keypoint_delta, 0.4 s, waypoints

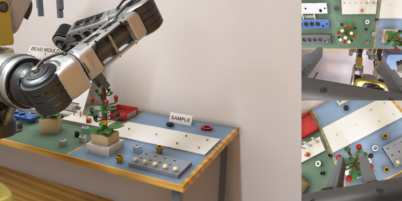R -157 299 1229, 44 78 43, 71 -1 -70, 27. L -358 85 1406, 0 100 0, 74 0 -67, 110. Base. Camera 527, 0 28 96, 100 0 0

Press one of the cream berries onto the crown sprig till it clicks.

R527485472484520476476523468 L500500500 B500500500
